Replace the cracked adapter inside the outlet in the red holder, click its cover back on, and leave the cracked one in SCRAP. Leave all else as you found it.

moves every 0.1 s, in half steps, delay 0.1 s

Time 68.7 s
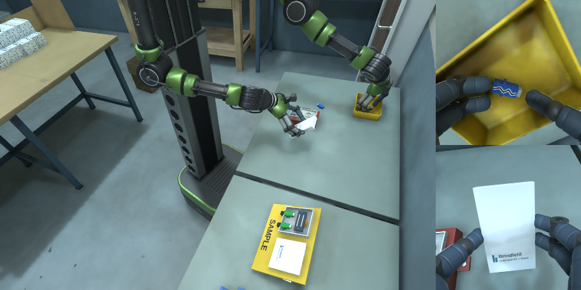C548 R556674421569564467457500410051t500466645i512534647m488534646e429615446 L639695461500600500591500542035t500526630i512474631m488475631e560596495

L490424504t500503500i500498500m500497500
L460420511500498500500
L426434518500494500500i500498500
L395458526500492500500
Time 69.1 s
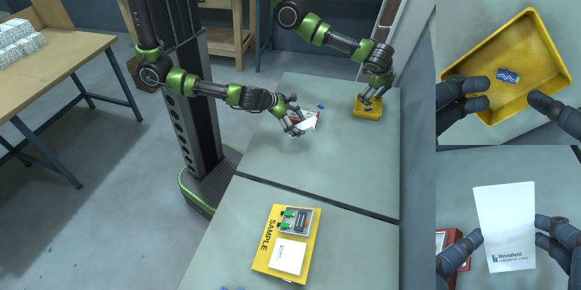C548 R556674421569564467457500410051t500466645i512534647m488534646e429615446 L638684462500600500590500543038t500528630i512473631m488473631e553602500

L381478529500492500500
L377492529500492500500
L375498529500492502500
L377502529500492502500
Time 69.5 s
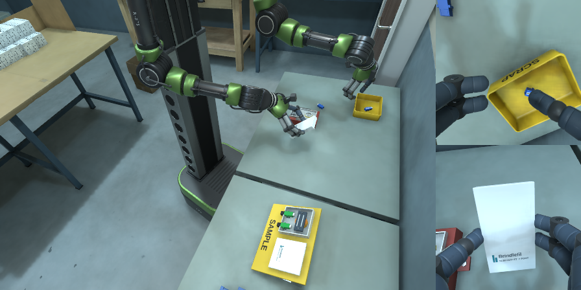C548 R556673421569564467457500410051t500466645i512534647m488534646e429615446 L620679466500600500588500547040t500529630i512472631m488472631e535611509

L379508531500492502500
L387524529500492500500
L401538526500492500500
L434546516
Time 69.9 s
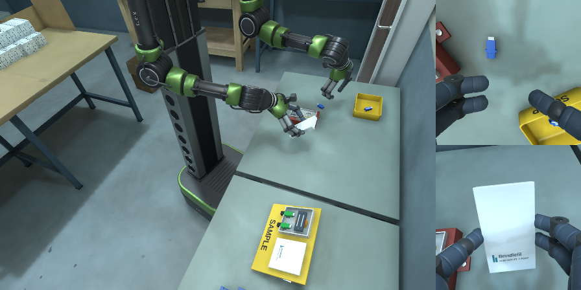C548 R556674421569564467457500410051t500466645i512534647m488534646e429615446 L599680471500600499586500551040t500529630i512472631m488472631e520615519

L464542509
L488528502
L496514502
hold
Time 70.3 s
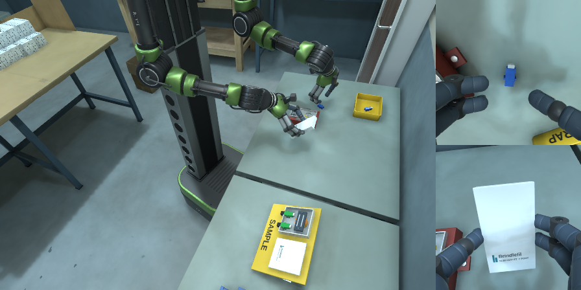C548 R556673421569564467457500410051t500466645i512534647m488534646e429615446 L591687473500600500585500553040t500529630i512472631m488472631e515615523

hold
hold
Ri500471491 L500516502
L502534502
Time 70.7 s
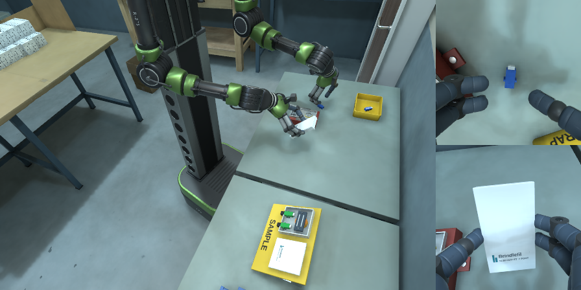C548 R556674421569564467457500410051t500466645i512534647m488534646e429615446 L591688473500600500585500553040t500529630i512472631m488472631e515615523

L502548502502500500500
L500548502
L500540500
L498528502
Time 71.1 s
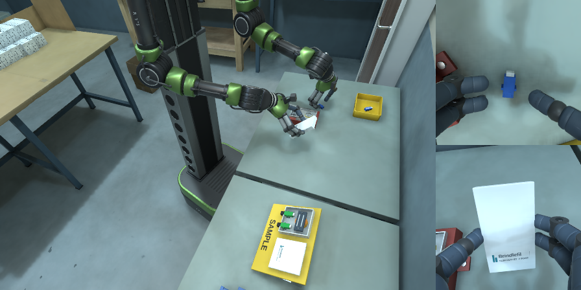C548 R556674421569564467457500410051t500466645i512534646m488534646e429615446 L591694473500600500585500553040t500529630i512472631m488472631e517615522

hold
L498504502
hold
hold
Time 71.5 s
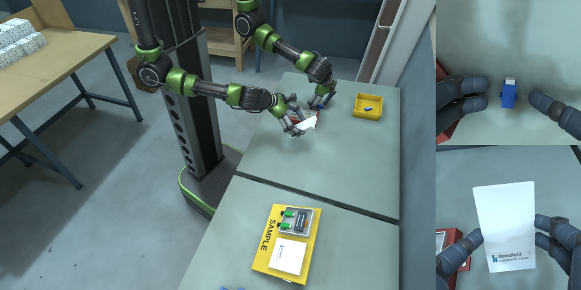C548 R556673421569564467457500410051t500466645i512534646m488534646e429615446 L591698473500600500585500553040t500529629i512472631m488472631e518615521

Lt500492500i500509500m500509500
Lt500488500i500512500m500512500
Lt500488500i500512500m500512500
Lt500491500i500508500m500508500
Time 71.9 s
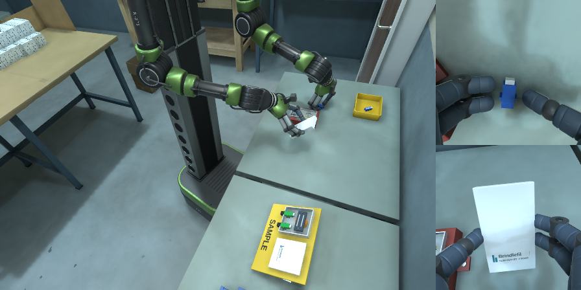C548 R556674421569564467457500410051t500466645i512534646m488534646e429615446 L591698473500600500585500553023t500520629i512481631m488481631e518615521

Lt500498499i500502499m500502499
Lt500496498i500504498m500504498
hold
Lt500497499
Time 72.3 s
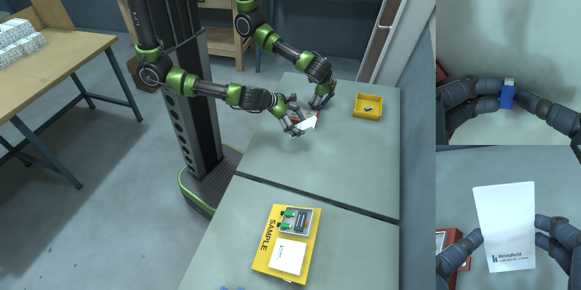C548 R556674421569564467457500410051t500466645i512534646m488534646e429615446 L591698473500600500585500553012t500515628i512486630m488485630e518615521

hold
Lt500499500i500501500m500502500
hold
hold
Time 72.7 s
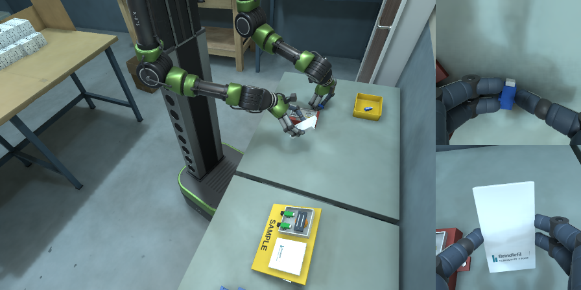C548 R556674421569564467457500410051t500466645i512534646m488534646e429615446 L591698473500600500585500553012t500515629i512487630m488486631e518615521

Lt500498499
hold
L500500500
hold
hold
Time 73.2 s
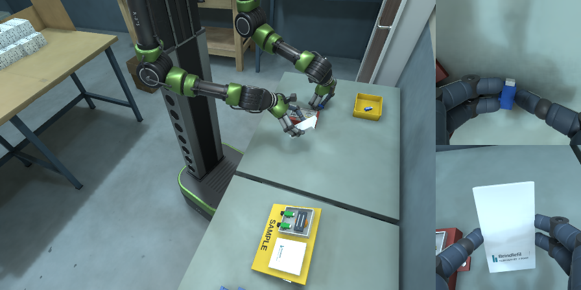C548 R556674421569564467457500410051t500466645i512534646m488534646e429615446 L591698473500600500585500553012t500515629i512487630m488486631e518615521

hold
L498500500500514500500
L498500500500530500500
L498500502500552500500
L498500502500570500500
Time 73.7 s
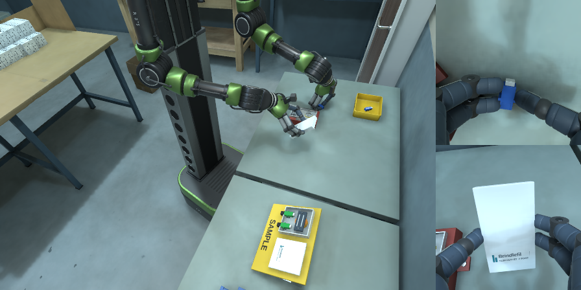C548 R556674421569564467457500410051t500466645i512534646m488534646e429615446 L592698473500600500588500547012t500515628i512487630m488486631e517615521

L498500502498580500500i500502499m500503498
L498500502498582500500t500498499
L500500502498570498500t500497499
L500500502500556498500i500502499m500503499
